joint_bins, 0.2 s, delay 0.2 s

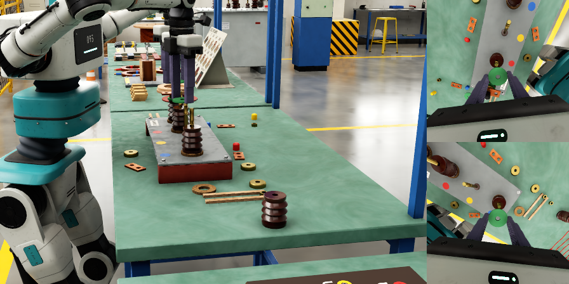R joints 122 27 -106 97 -62 87 20, 439 -102 223, 0 0 -100, 71 -71 0, 54. L joints 119 45 -95 119 -65 93 28, 357 165 223, 0 0 -100, -71 -71 0, 54. Torso joints 369. Base. Camera 761 -1531 532, -16 95 -28, 99 17 0

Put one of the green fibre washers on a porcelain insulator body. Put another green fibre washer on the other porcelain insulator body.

124 122 127 121 126 126 127 95 123 122 128 122 124 126 128 95 128 128 128 128
